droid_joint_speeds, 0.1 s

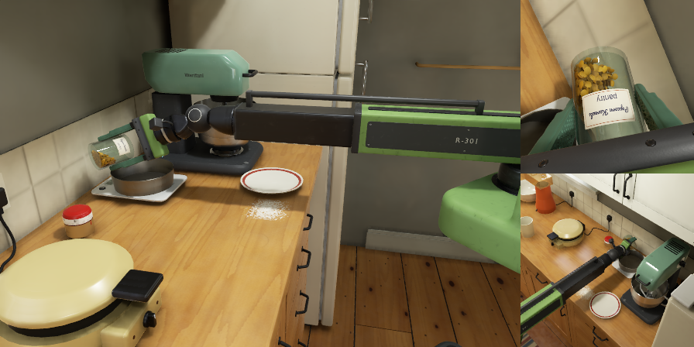R joints -45 257 29 -24 74, 730 751 1042, 51 79 -35, 42 14 90, 69. Torso joints 633. Camera -338 957 1417, 78 -49 -39, -53 -85 -1

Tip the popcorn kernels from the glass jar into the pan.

[0.01, 0.002, 0.02, 0.04, 0.63, 0.46, 0.000]
